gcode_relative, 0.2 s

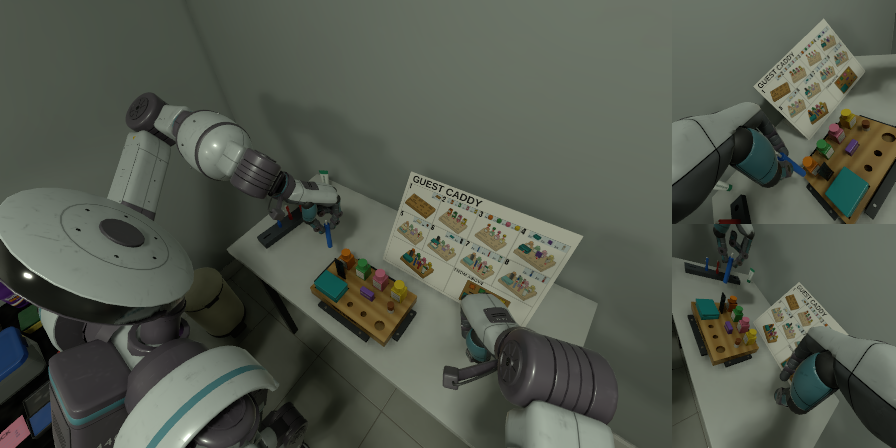R 495 -456 1031, 0 -1 -100, 83 56 0, 4, tips 21 41 153, 24 76 155, 9 54 93. L 560 -35 1034, 0 1 -100, -92 39 0, 0, tips 22 -45 153, 24 -74 154, 9 -56 79. Camera 221 -454 1634, 45 50 -74, 63 -76 -13

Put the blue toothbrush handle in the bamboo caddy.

T1 G91 G1 X-0.1 Y-0.1 Z0.0 A0.0 B0.0 C0.0 S4.1
T2 G91 G1 X-28.0 Y-43.7 Z-9.3 A-0.1 B-0.1 C8.4 S0.0
